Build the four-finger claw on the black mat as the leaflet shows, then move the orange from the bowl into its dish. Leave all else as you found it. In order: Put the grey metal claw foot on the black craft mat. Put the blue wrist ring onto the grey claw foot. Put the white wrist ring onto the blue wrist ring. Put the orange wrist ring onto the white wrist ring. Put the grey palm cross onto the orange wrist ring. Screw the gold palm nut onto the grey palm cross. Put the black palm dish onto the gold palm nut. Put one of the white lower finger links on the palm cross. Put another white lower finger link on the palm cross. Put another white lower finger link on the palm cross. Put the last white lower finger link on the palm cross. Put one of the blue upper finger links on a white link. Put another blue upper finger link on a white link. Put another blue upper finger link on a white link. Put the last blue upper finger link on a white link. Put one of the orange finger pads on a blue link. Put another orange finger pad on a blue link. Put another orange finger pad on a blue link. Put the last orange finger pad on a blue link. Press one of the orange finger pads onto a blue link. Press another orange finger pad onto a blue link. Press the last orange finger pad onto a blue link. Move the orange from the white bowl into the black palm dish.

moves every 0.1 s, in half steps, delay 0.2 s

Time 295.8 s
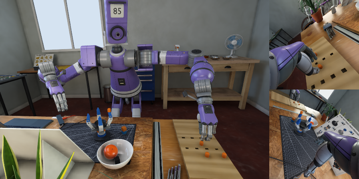C518 R399576427499600500563501422096t515488623i521606624m504606625r487607622e354561504 L573602385499600499510501600027t515474625i524432626m507432626r490460566e595527477

hold
L498504499
L498512499501500498500
L497522501
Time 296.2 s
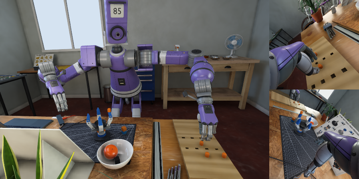C518 R398576427499600500563501422096t515488623i521606624m504606625r487607622e354561504 L573602385500600499510501600027t515474625i524432626m507432626r490460566e595527477

L497528501
L498530499
L500530500502500501500
L500518500
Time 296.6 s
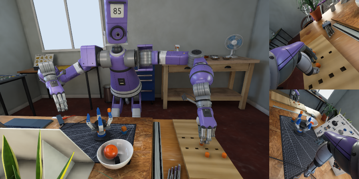C518 R398576427499600500563501422096t515488623i521606624m504606625r487607622e354561504 L572607385500600500510500600027t515474625i524432626m507432626r490460566e594528474

L500510500
L500504500
hold
hold
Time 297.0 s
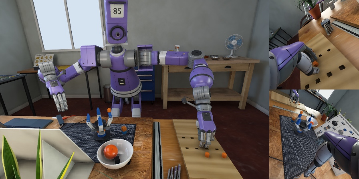C518 R398576427499600500563501422096t515488623i521606624m504606625r487607622e354561504 L572610385500600501510499599027t515474625i524432626m507432626r490460566e594528473

Lt500494500i500506500m500506500
hold
Lt500494500i500507500m500506500
Lt500495500i500507500m500506500
Lt500495500i500507500m500506500
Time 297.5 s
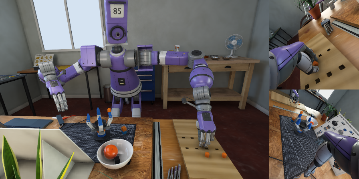C518 R398576427499600500563501422096t515488623i521606624m504606625r487607622e354561504 L572610385500600501510499599016t515469625i524438626m507438626r490460566e594528473

Lt500495499i500507499m500506499
Lt500497499i499503499m500502499
Lt501492497i499503498m499503498r500500499
Lt501488496i498504498m499504497r500500497
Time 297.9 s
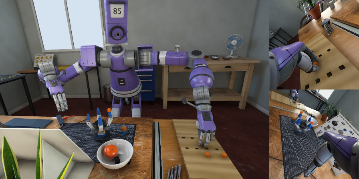C518 R398576427499600500563501422096t515488623i521606624m504606625r487607622e354561504 L572610385500600500510500599009t515467625i525443626m507443626r490460566e594528473

Lt502487496i499506498m499505497
L500498500r500500497
L500494500t501489497r500500497
L496484500
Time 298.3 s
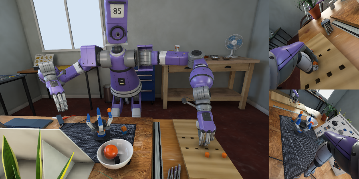C518 R398576427499600500563501422096t515488623i521606624m504606625r487607622e354561504 L572610385500600501510499600007t515465624i524443626m506443625r490460563e594528473

L484472501r500500497
L467462503498504499500
L448456504498508499500i498506498r500499497
L428454508500510500500
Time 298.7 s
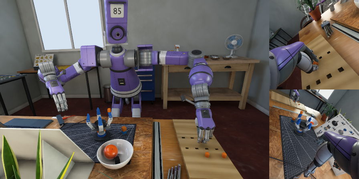C518 R399576427499600500563501422096t515488623i521606624m504606625r487607622e354561504 L568605385500600500511500599006t515465624i524443626m506443625r490460559e594528475

L414454509500510500500
L406456512500510500500m500504499r500499499
L404458515500512500500
L401458516498512499500e492484471
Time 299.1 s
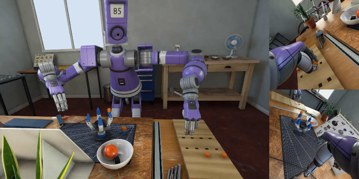C518 R398576427499600500563501422096t515488623i521606624m504606625r487607622e354561504 L551595388501600499518501598006t514465624i524443626m506443625r490458557e594527474

L400458518498512499500r499499499e487480464
L402460519500512500500
L403464522500512500500
L402464523500512500500
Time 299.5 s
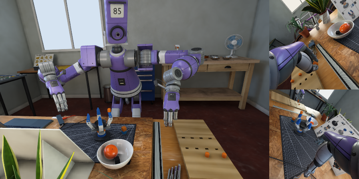C518 R398576427499600500563501422096t515488623i521606624m504606625r487607622e354562503 L529585392502600498527502596006t514465624i524443626m506443625r489457556e591523466

L404466524500512500500
L403468526500512500500e465470446
L405470527498512499500
L404468529498512499500
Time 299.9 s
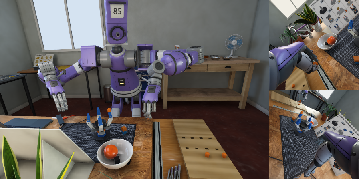C518 R399576427499600500563501422096t515488623i521606624m504606625r487607622e354562503 L508578398502600497536502593006t514465624i524443626m506443625r489457556e584518455

L403470531500512500500
L402472532500512500500e437472440
L404476533500512500500e430470443
L402480537500512500500e420470445
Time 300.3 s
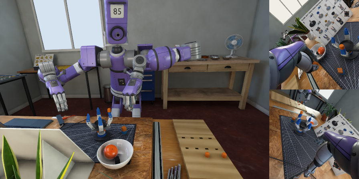C518 R398576427499600500563501422096t515488623i521606624m504606625r487607622e354562503 L487571405502600496544502590006t514465624i524443626m506443625r489457556e571513441

L401488539500512500500e417476448
L406498537498512499500e411482454
L407508540497512501500
L415514537499510502500
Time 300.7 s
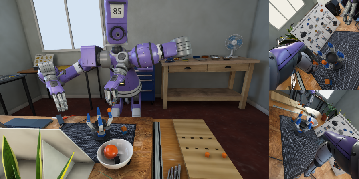C518 R398576427499600500563501422096t515488623i521606624m504606625r487607622e354561503 L466569413503600495552503585006t514465624i524443626m506443625r489457556e552507430

L432518530500508500500
L449520523500506500500
L470516514500504500500
L486508506
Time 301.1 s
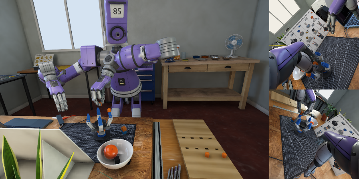C518 R398576427499600500563501422096t515488623i521606624m504606625r487607622e354561503 L450572420502600495557503582006t514465624i524443626m506443625r489457556e535509424

L496504503
hold
hold
hold
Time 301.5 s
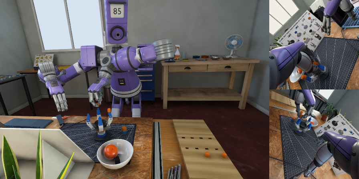C518 R398576427499600500563501422096t515488623i521606624m504606625r487607622e354562503 L448574421502600495558503581007t514465624i524443626m506443625r489457556e533510423

L499500497501500498500
L499502497504500497500e495490502
L499504497507500495500e493492501
L501504498510500494500
L499502497509500496500
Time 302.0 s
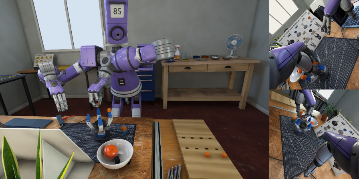C518 R398576427499600500563501422096t515488623i521606624m504606625r487607622e354561503 L448574421504600497558501581007t514465624i524443626m506443625r489457556e532509424

L499502497506500497500
Li498508497
hold
hold
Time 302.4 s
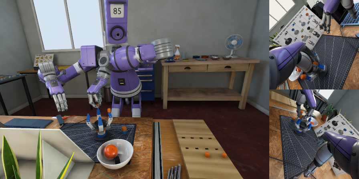C518 R398576427499600500563501422096t515488623i521606624m504606625r487607622e354561504 L448574421507600502558494581007t514465624i524443626m506443625r489457556e532509423

hold
L502502501
L502504501
L500506500498500499500
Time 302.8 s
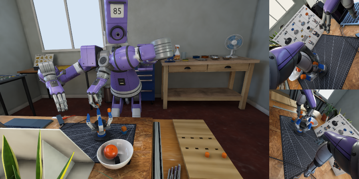C518 R398576427499600500563501422096t515488623i521606624m504606625r487607622e354561504 L448575421507600502558494581007t514465624i523443626m506443625r489457556e532509423

L500510500
L500512500
L500508500
L500506500
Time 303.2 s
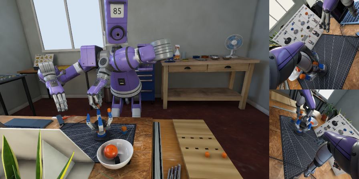C518 R398576427499600500563501422096t515488623i521606624m504606625r487607622e354561504 L449577421508600501558494581007t514465624i523443626m506443625r489457556e532510423

hold
hold
hold
Lt501494498i499504499m500502499
Lt501500500i500501500m500501500
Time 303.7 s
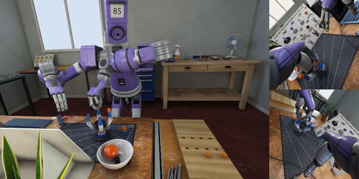C518 R398576427499600500563501422096t515488623i521606624m504606625r487607622e354561504 L449577421508600501558494581007t514465624i523443626m506443625r489457556e532510423

Lt500501500i500499500m500499500
Lt500501500i500498500m500498500
Lt500502500i500497500m500497500
Lt500502500i500497500m500497500
